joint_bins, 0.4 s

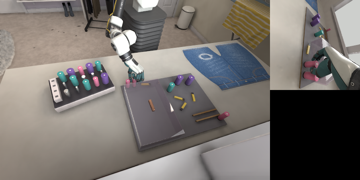R joints 37 31 91 47 -81 -52, 606 -383 58, 26 -22 -94, 66 75 0, 22, tips 15 28 124, 24 64 126, 6 64 125, -10 40 66, -22 39 59. Torso joints 227. Base. Camera 1000 -625 621, -49 31 -82, 45 89 8

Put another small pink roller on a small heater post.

129 128 129 128 127 129 4 130 147 120 127 119 124 127 121 124 128 128 126 129 129 126 128 128 128 128
